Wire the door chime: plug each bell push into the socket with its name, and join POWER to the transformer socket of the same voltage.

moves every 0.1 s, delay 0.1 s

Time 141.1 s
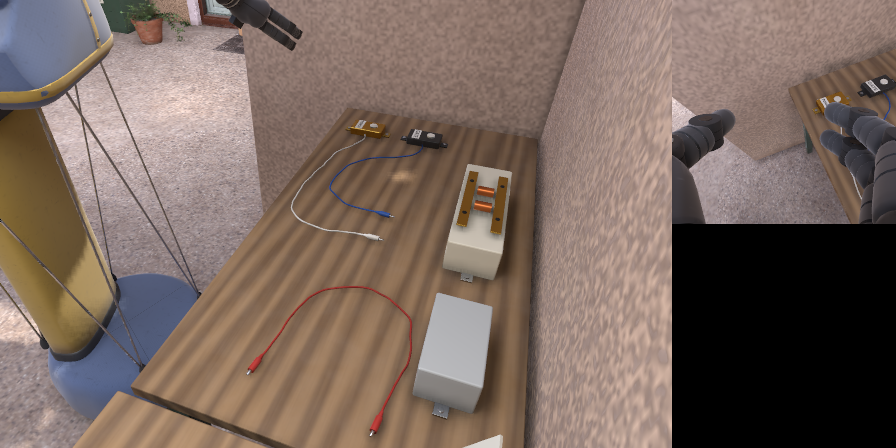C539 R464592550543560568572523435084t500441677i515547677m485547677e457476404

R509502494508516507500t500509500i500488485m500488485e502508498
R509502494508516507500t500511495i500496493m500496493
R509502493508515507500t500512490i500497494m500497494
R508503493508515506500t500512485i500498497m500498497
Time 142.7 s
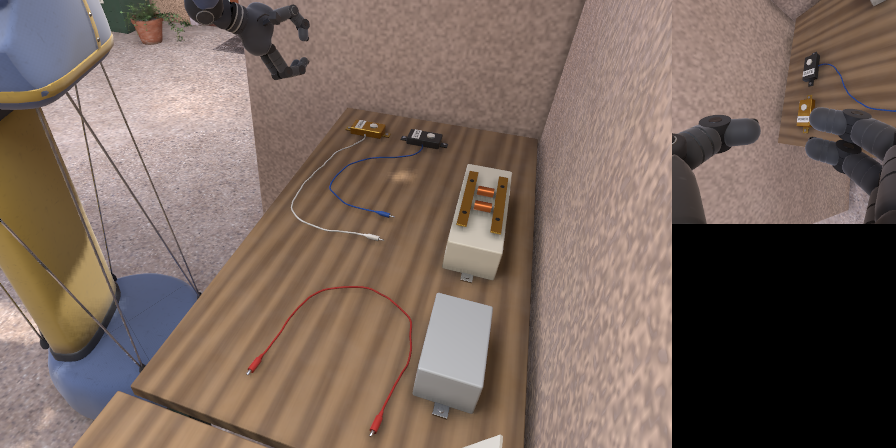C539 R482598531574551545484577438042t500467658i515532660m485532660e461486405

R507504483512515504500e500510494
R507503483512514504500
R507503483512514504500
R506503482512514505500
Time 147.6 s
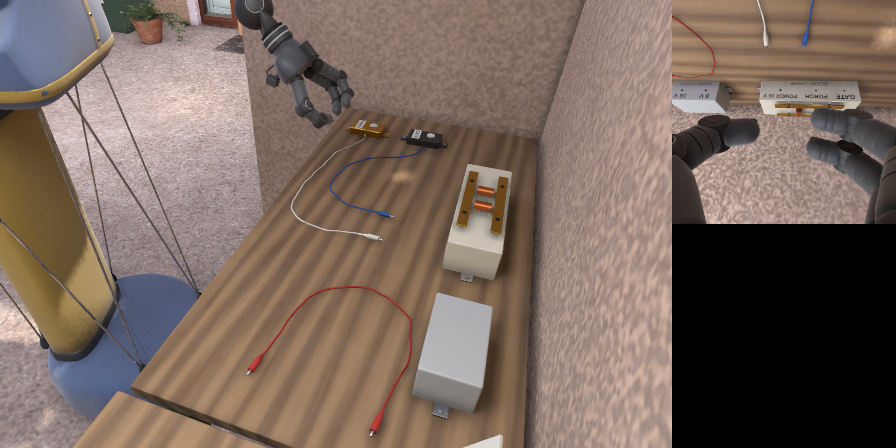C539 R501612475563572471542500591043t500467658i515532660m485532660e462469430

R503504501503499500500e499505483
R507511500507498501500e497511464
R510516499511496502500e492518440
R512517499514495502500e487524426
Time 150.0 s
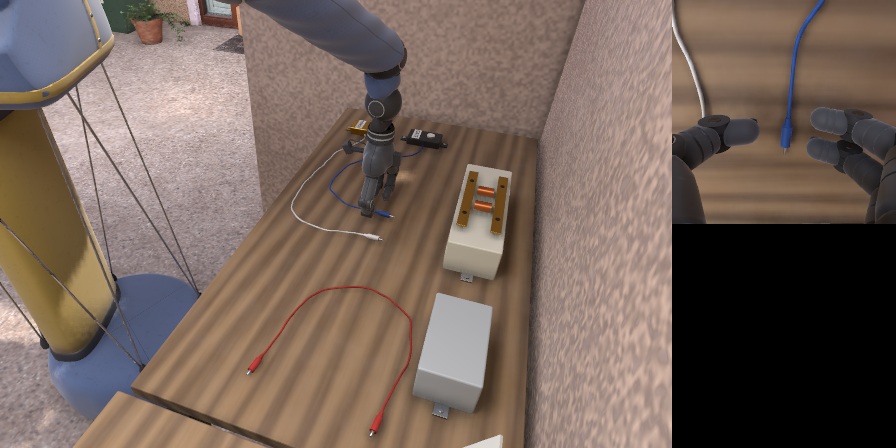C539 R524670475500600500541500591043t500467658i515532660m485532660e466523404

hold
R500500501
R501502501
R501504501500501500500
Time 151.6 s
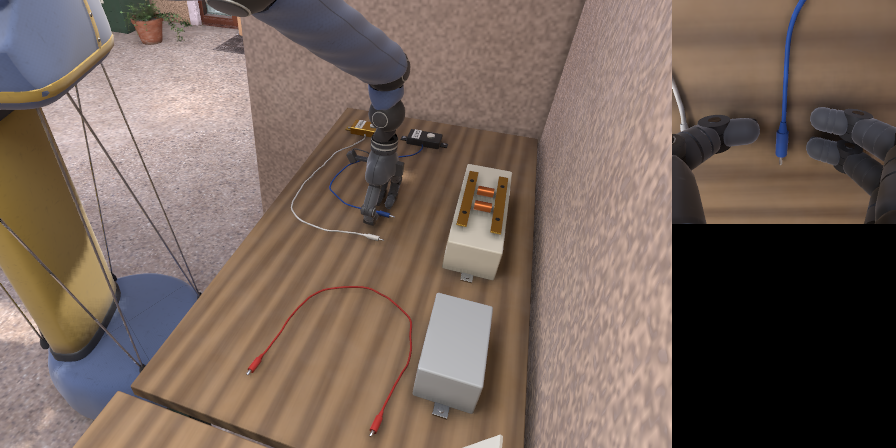C539 R526677476499600500543501590043t500467658i515532660m485532660e467528408

R499504501
R499498501
hold
hold
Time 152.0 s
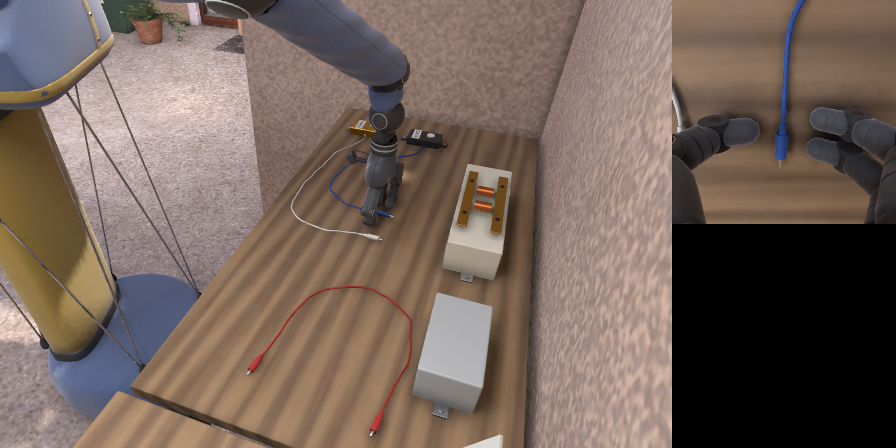C539 R526677476500600500543500590043t500466658i515532660m485532660e467528408

hold
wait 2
R499501500500500499500t500505500i500497500m500497500
R499503499500501499500t500507500i500489500m500489500
R498503499
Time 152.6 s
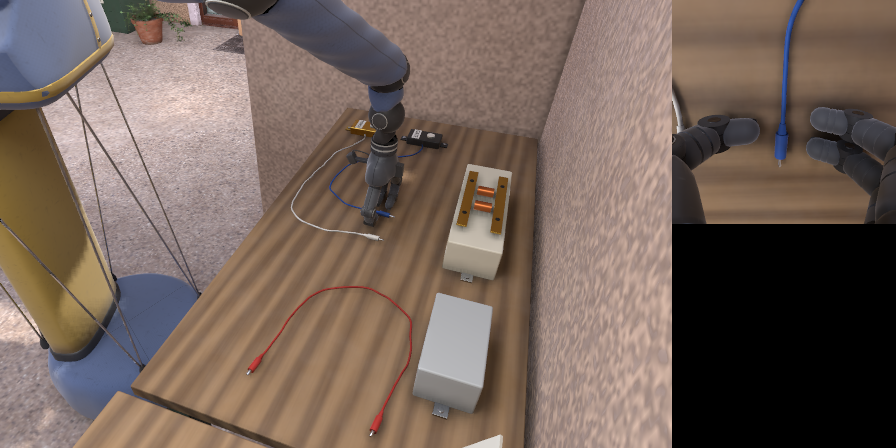C539 R526678476500600500543500590043t500467658i515532659m485532659e467529408

R499504500i500496501m500496501
R499504500i500497501m500497501
hold
Rt500502501
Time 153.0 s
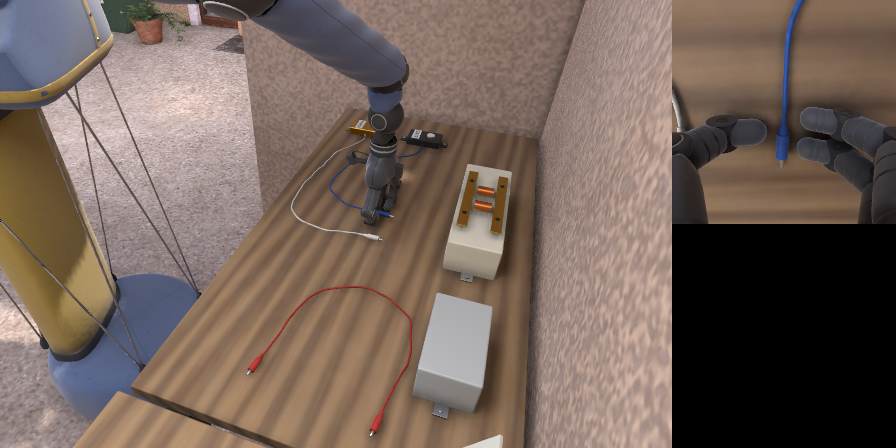C539 R526678476500600500544500590027t500473658i515523659m485523659e467529408

R499504500500500500500t500503501
Rt500503499i500497499m500497499
Rt500511495i500491496m500490496
Rt500518491i500485493m500484493
Rt500518492i500485494m500485494
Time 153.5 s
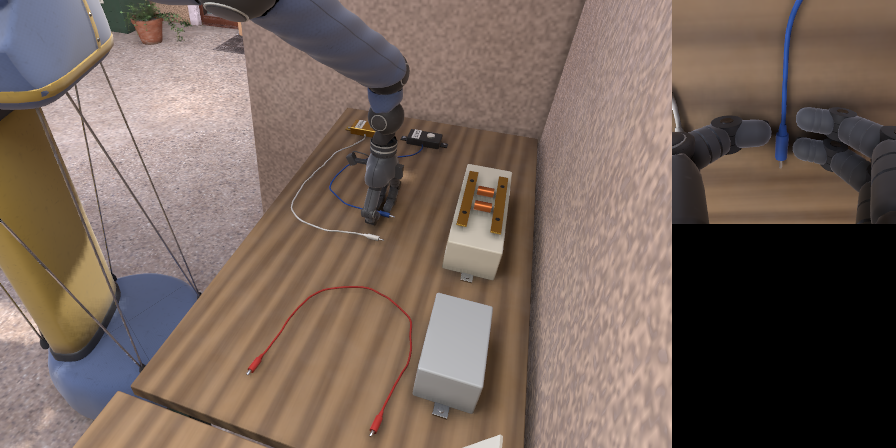C539 R527679476500600500544500590015t500480655i515517657m485517657e467529408

Rt500513495i500488496m500488496
Rt500512495i500490497m500489497
R499498500t500512494i500490497m500488496
R501493502500499500500t500514493i500489496m500486495
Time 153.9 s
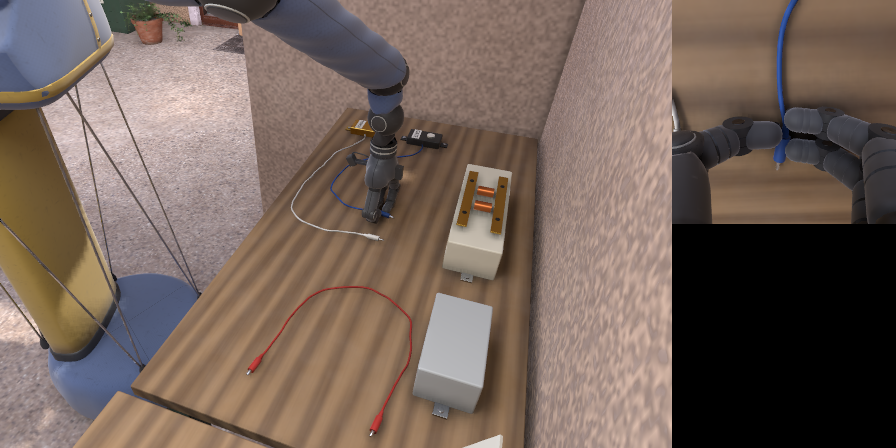C539 R526679476500600500544500590001t500487654i515509655m485512656e467529407

R505486505t500515492i500489495m500485495
R514480513500497500500t500513493i500491496m500487495
R523479521500494500500t500511495i500493498m500489497
R530482528500493500500t500508496i500495498m500491497e512495539
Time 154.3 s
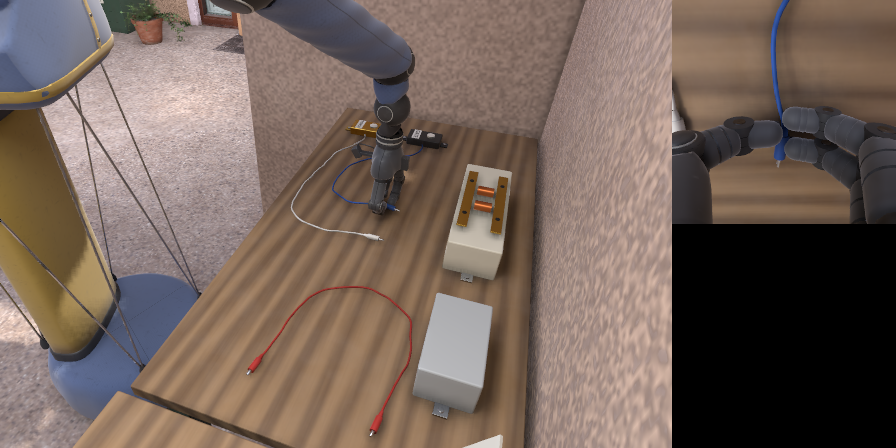C539 R531673479500600501541499591000t500487656i515508657m485512658e468527410

R535487529499493500500t500507497i500495499m500491498e512499548
R538490529499492500500t500508496e511504550
R538493527500492499500t500509495i500493497m500490496e510509550
R536496523500493499500e507513549
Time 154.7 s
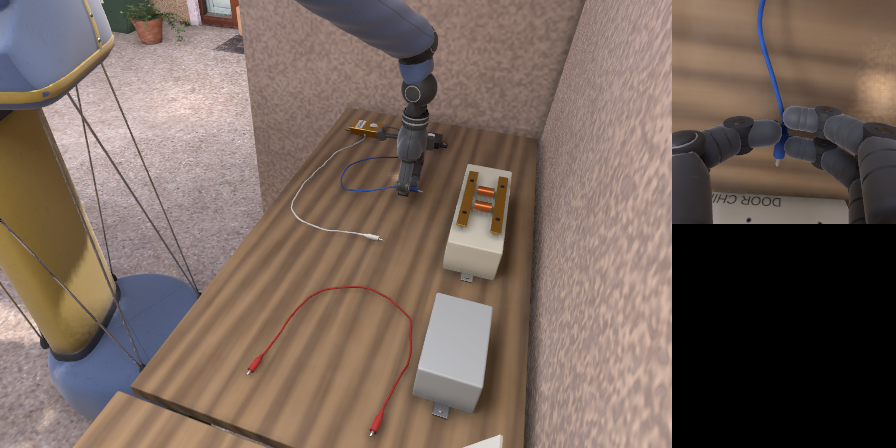C539 R548669493499600500528500596001t500486658i515508659m485511660e473527433

R534495518500495499500t500511494i500492496m500489495e504518545
R525501511500496499500t500513492i500491494m500487493e503526534
R517500503i500491495
R508500501t500511494i500493496m500489495
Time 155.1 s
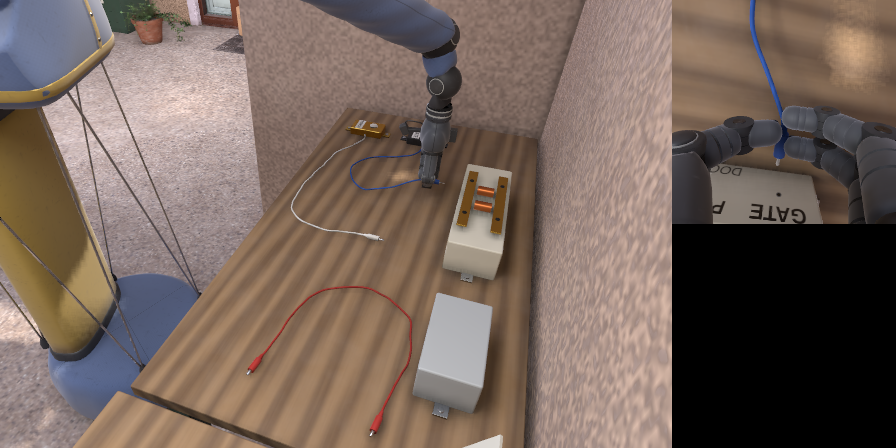C539 R560668498500600501523499597000t500487658i515507659m485511660e474532446

R502499500499500499500t500509495i500494497m500490496
hold
Ri500494496
R499499501
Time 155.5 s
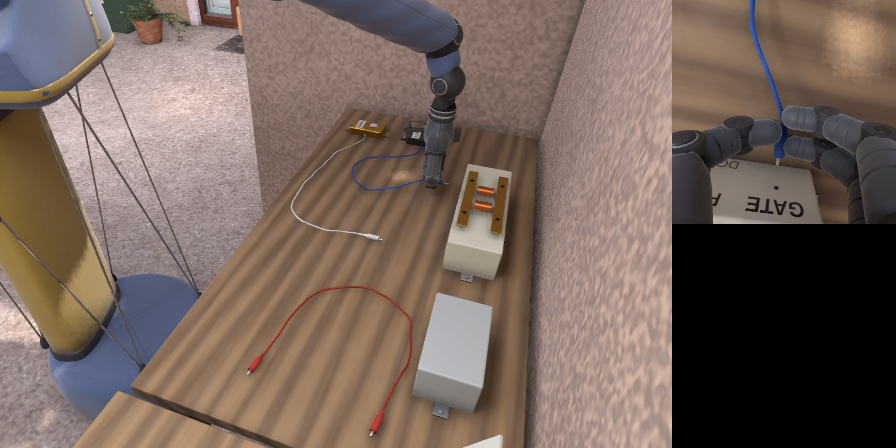C539 R561668498500600500523500597000t500486658i515507660m485511661e474533448

R504499500
R510499498500501501500
R515499497
R517499497500501501500
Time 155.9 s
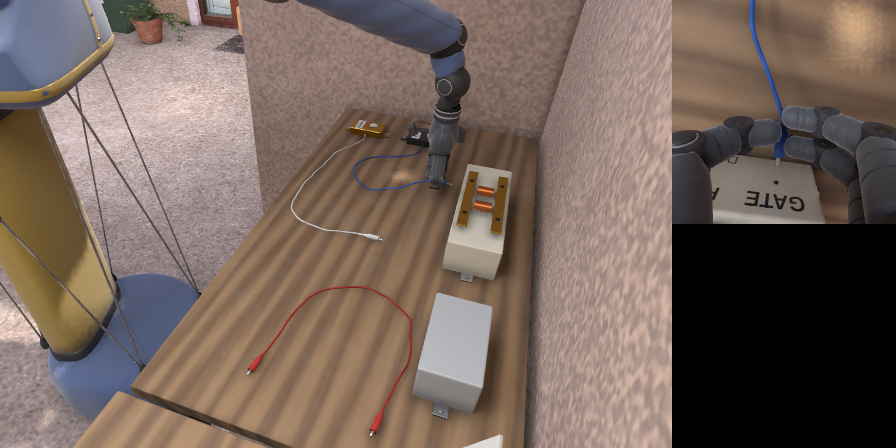C539 R566668497499600500524500597000t500486658i515507660m485511661e474536453

R513499498e496525532
R507499499e497524525
R504499497e497518520
R503499497e498515521
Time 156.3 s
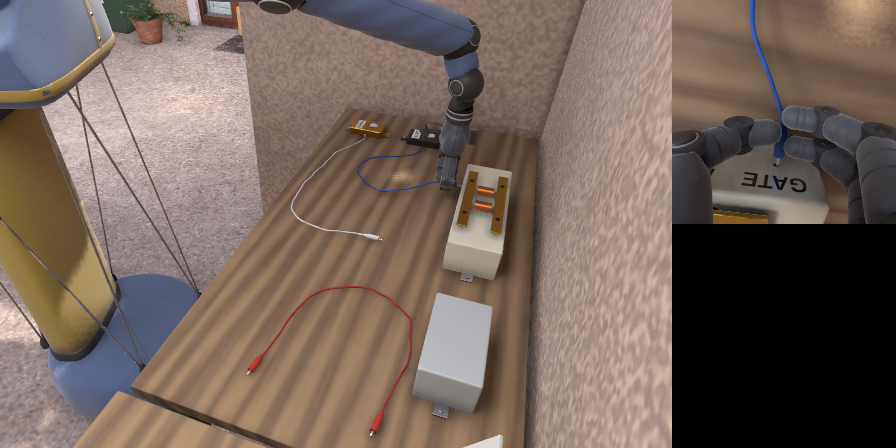C539 R570669496498600501524500597000t500486658i515508660m485511661e473541460

Rt500511493i500493495m500489494e498511517
Rt500513492i500491494m500487493
Rt500515491i500489493m500486492
R498499500t500517489i500488492m500484491
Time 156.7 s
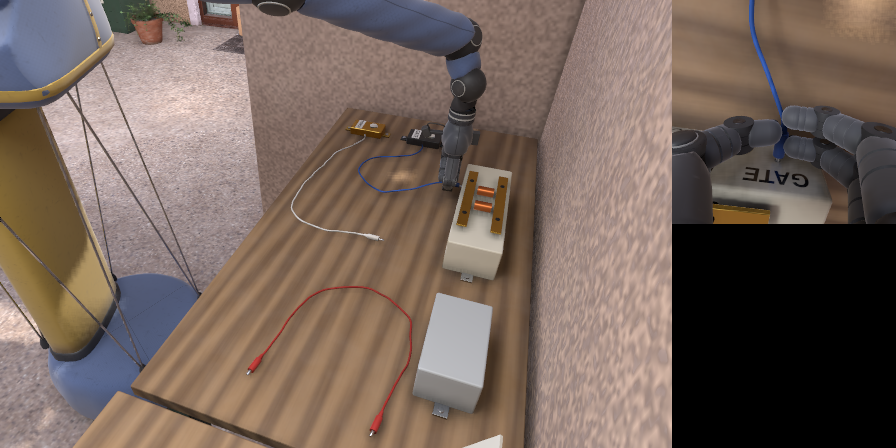C539 R571669496499600501524500597000t500487658i515507660m485511661e473543462

Rt500519488i500486491m500482490
Rt500521486i500485490m500481489
hold
R499498500i500485490m500480489
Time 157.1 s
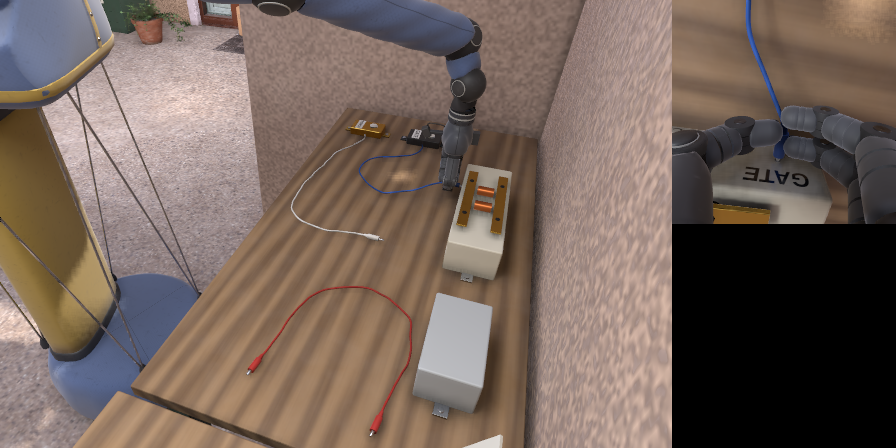C539 R571669496499600501524500597000t500487659i515506659m485511660e473542462

R501498499
R503498498
R503498497
R504498497500500500500
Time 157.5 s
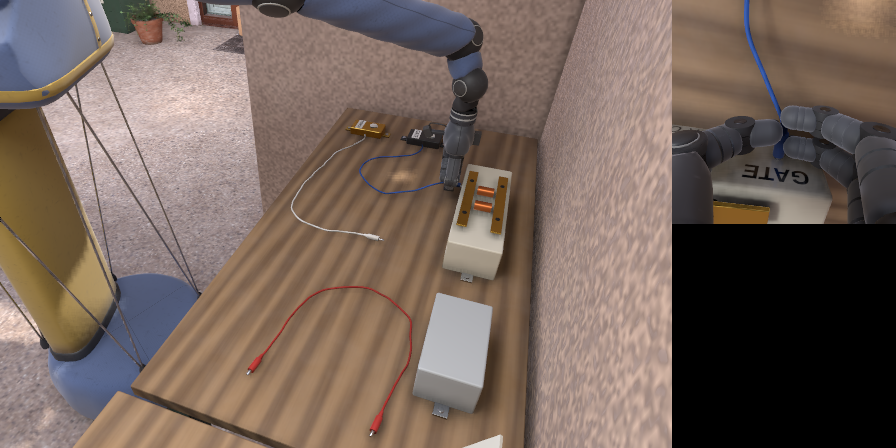C539 R572669496498600501524500597000t500487659i515506660m485510660e473544464

R505498497
R504498497
R505497496
hold
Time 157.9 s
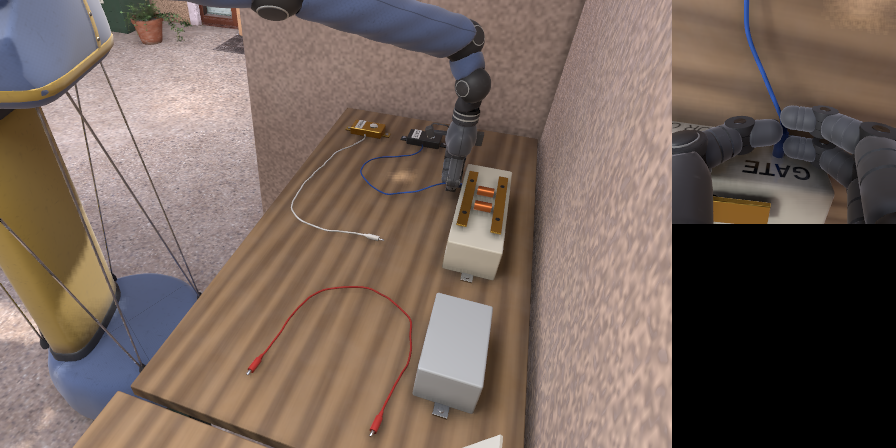C539 R573669495498600501524500597000t500487659i515506660m485510660e472547469

hold
hold
R502498497t500518487i500489491m500484490
R500498498t500504495i500503497m500499496
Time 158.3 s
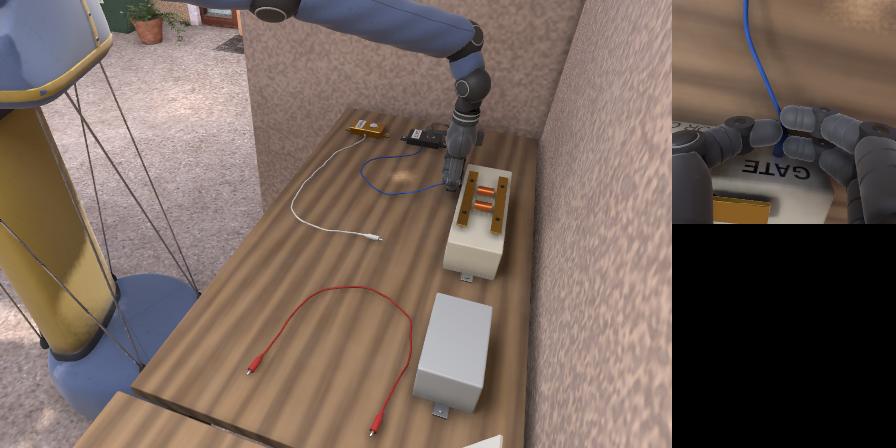C539 R573669495498600501524500597000t500487659i515506660m485510660e471548471

R499497498t500486499i500515499m500515499
R499497498t500479502i500521500m500517500
R497497500t500477503i500526501m500523501
R493497502t500487502i500516501
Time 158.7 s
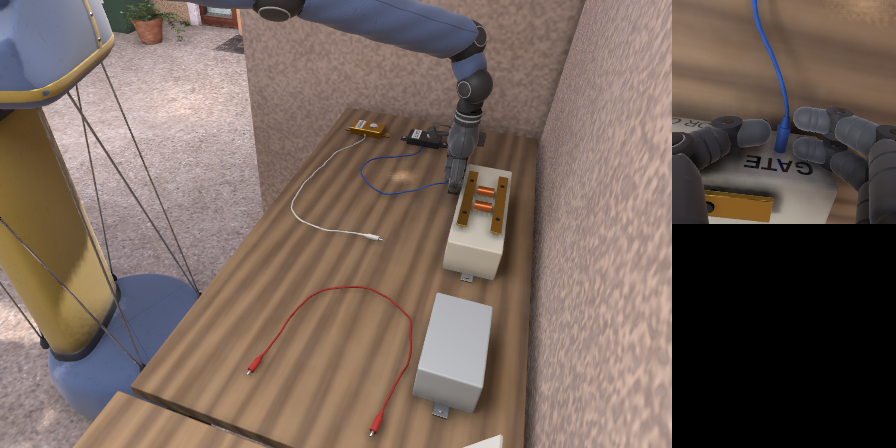C539 R575669495498600501524500597027t500473659i515521659m485523659e472547469

Rt500496500m500508500
R493498499i500501500m500501500
R491496499500500498500t500502499
R490490500501500495500
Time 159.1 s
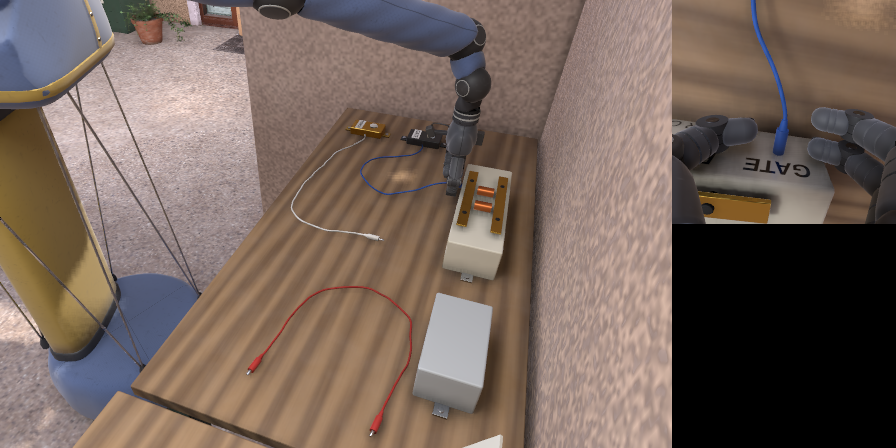C539 R573668495500600500524500597046t500465659i515533660m485533660e473543462

R489486497502501493500t500501499
R486485497502501491500e498486439
R486485498502500489500e494491439
R484485497503500487500e492491439
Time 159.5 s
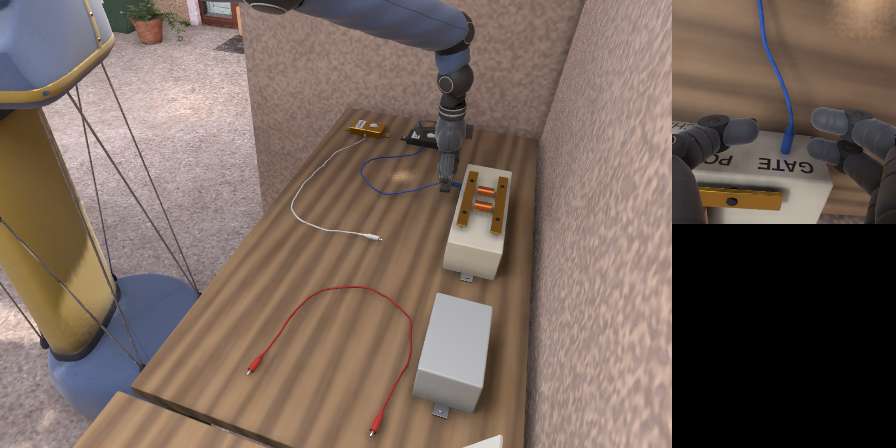C539 R569663494511599502525495597044t500466659i515533660m485533660e474536441

R481487494503501485500
R478487490503502483500
R474490487504501482500
R472491485504501482500
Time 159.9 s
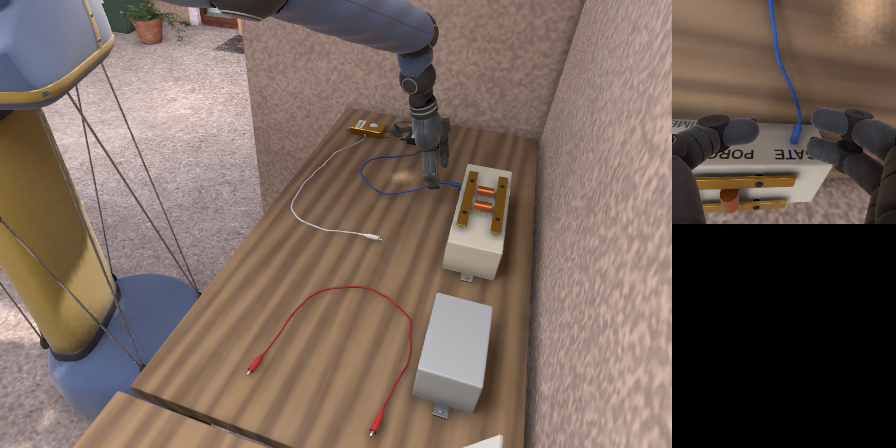C539 R561658490534594505524486596044t500466659i515533660m485532660e469531413

R469492481503502482500e476503443
R464494478502502483500e475503448
R459496473502502486500e472505450
R457499470501503492500e474504456
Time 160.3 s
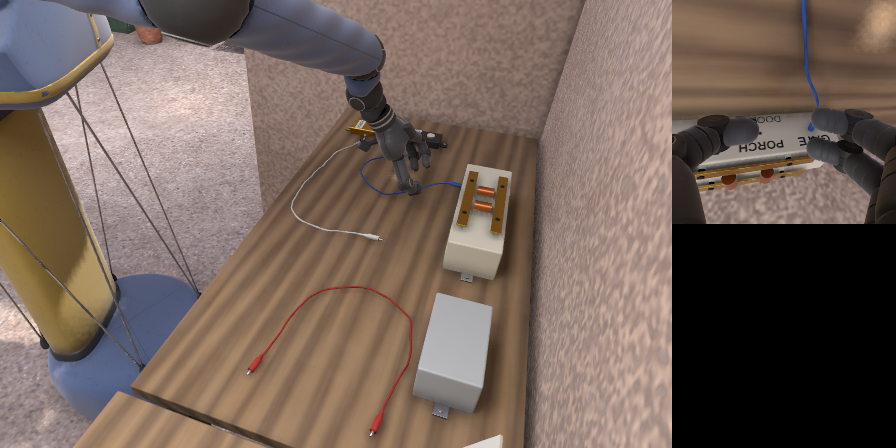C539 R548655481557582507522476595044t500466659i515533660m485532660e459531388

R458502467499503500500e478501465
R462504468498503508500e484496476
R467507472498503515500e492492485
R473509476498502519500e497493494
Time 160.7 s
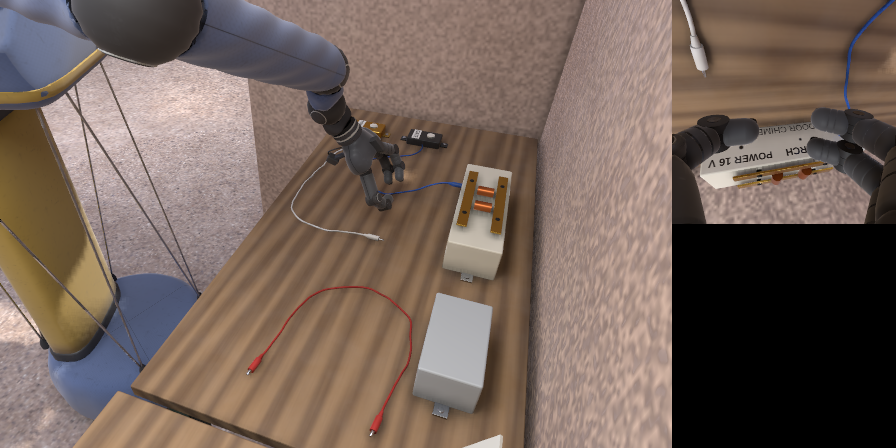C539 R531656467555583504526477594044t500466659i515533660m485532660e449530373

R477510479498502520500e501494500
R481510482498502520500e505494505
R484513485499502521500
R486515487499502521500
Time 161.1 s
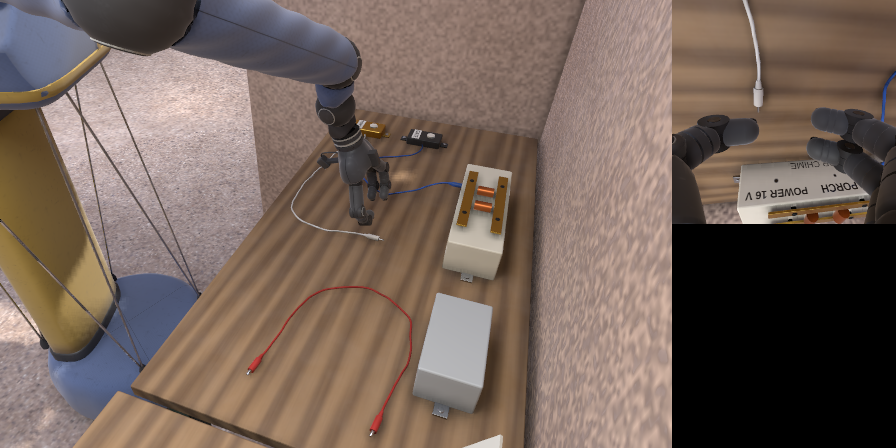C539 R521661458531595502534488593044t500466659i515533660m485532660e449527371

R489517488499501519500
R492518492499501517500
R495516496499501513500
R498512499500500508500
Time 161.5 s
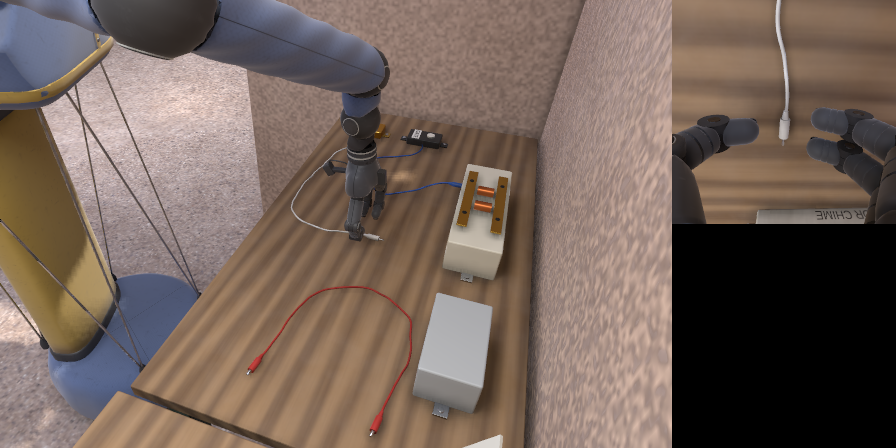C539 R516669453505600501537497593044t500466659i515533660m485532660e452530377

R499505500
hold
hold
hold
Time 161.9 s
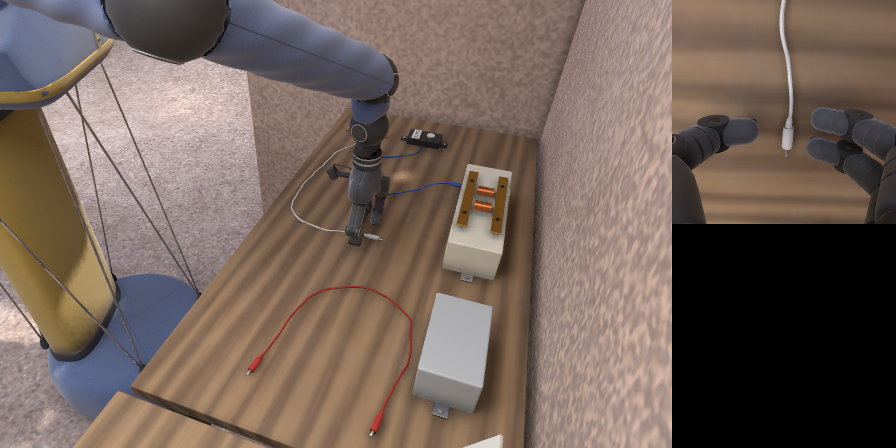C539 R516672453501600501537499593044t500466659i515533660m485532660e454532379

hold
hold
hold
R500499500
hold
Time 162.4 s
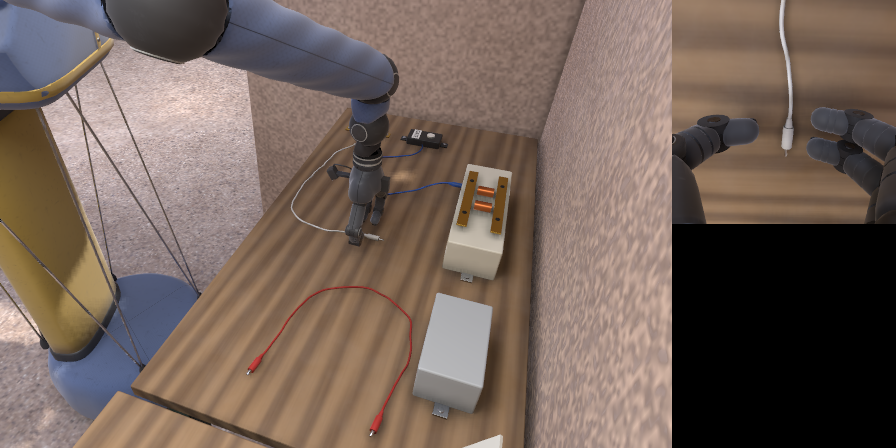C539 R516672453501600501537499593044t500466659i515533660m485532660e454532380

hold
R502503503499501500500t500504500i500498500m500498500
R505509504499502500500t500506500i500489500m500490500e506506511
R504512503m500489500
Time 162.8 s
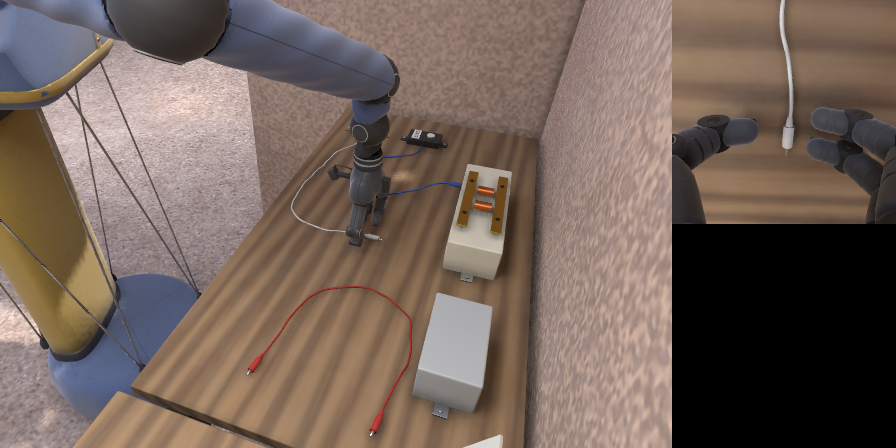C539 R517672453501600500538499593043t500466659i515533660m485532660e454532380

R502511502500501500500t500504500i500495500m500495500
R500510501t500503500i500496500m500496500
R498507501
R498504500t500502501
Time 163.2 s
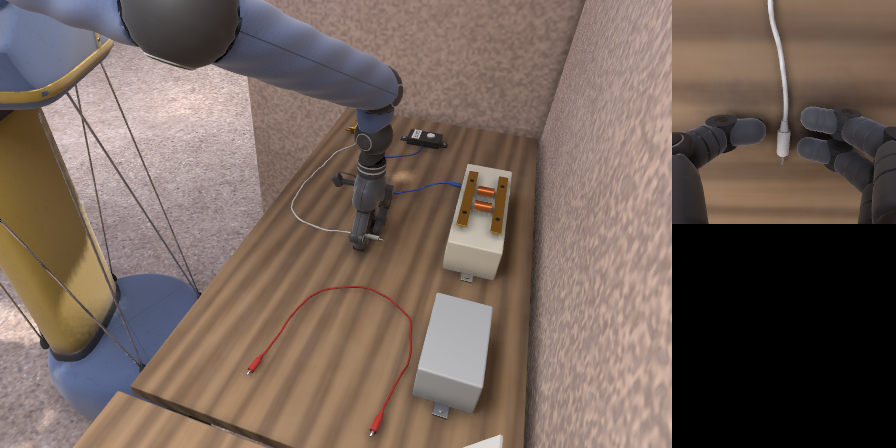C539 R518678454500600500539500592028t500473658i515523659m485523660e456535383

Rt500503501
Rt500499501i500501501m500500501
Rt500506497i500494498m500494498
Rt500513494i500489495m500489495
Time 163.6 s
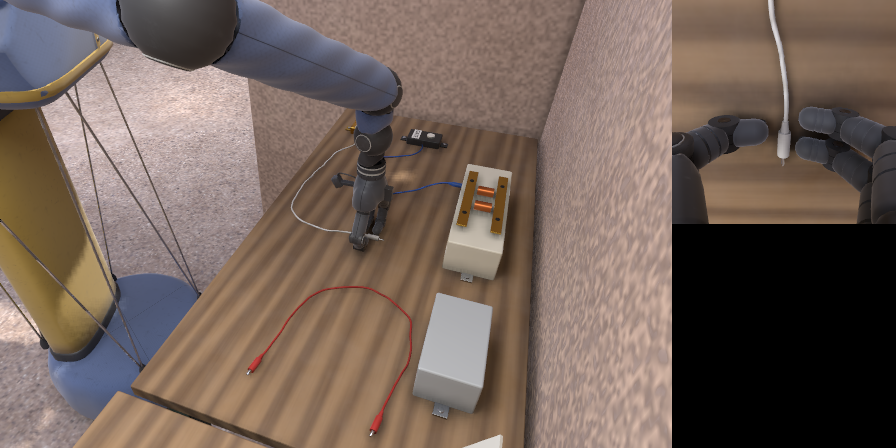C539 R518678453500600500539500592025t500475658i515522659m485522659e456536383

Rt500519490i500483492m500483492
Rt500516492i500486494m500486494
Rt500512496i500489497m500489497
R499497501m500489498
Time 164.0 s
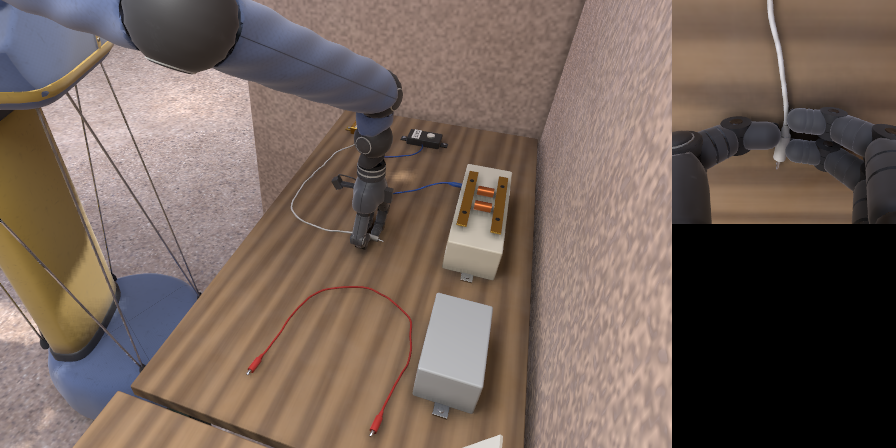C539 R518679454500600500539500592004t500485653i515511654m485512654e456536383

R501492503500499500500t500513495i500489497m500488497
R505486506t500515492i500488495m500486495
R515480514500497500500t500516491i500487494m500485493
R524479523500496500500t500516490i500486493m500484493
